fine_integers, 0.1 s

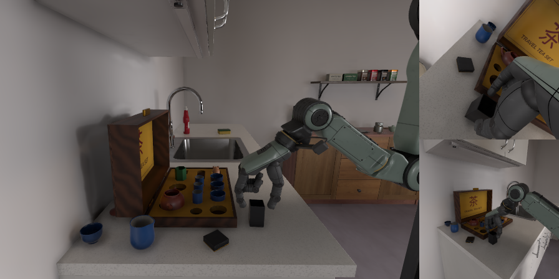R 520 65 62, 0 0 -100, 100 -6 0, 33, tips 19 20 148, 20 92 150, 8 52 90, -13 48 80. Base. Camera 628 582 354, 3 -97 -23, -100 -3 0
51954,6482,6212,-22887,-21472,59,3349,1947,1971,14830,1978,9243,14977,807,5217,8974,-1347,4831,7961,0,0,0

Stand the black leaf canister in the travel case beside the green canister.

51995,6471,5430,-22893,-21507,38,3376,1956,1947,14831,1980,9247,14974,808,5220,8986,-1351,4890,7911,2,0,0
